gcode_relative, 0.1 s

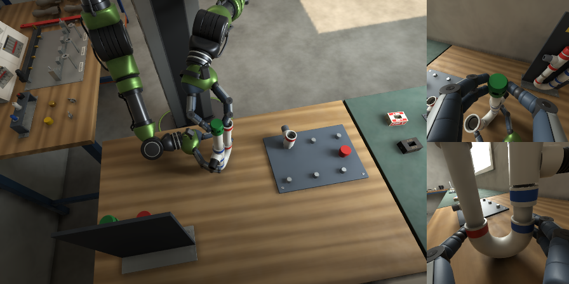R 518 -31 51, 69 71 -11, 72 -70 -1, 97, tips 0 -55 145, 12 60 146, -12 59 146. L 545 -53 275, 83 0 -55, -1 -100 -1, 26, tips 0 21 144, 12 -22 146, -12 -21 146. Base. Camera 890 -160 810, -48 13 -87, 38 92 -7

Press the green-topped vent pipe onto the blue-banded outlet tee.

T1 G91 G1 X0.0 Y0.0 Z0.0 A0.0 B0.0 C0.0 S81.8
T2 G91 G1 X0.0 Y0.0 Z0.0 A0.0 B0.0 C0.0 S11.1
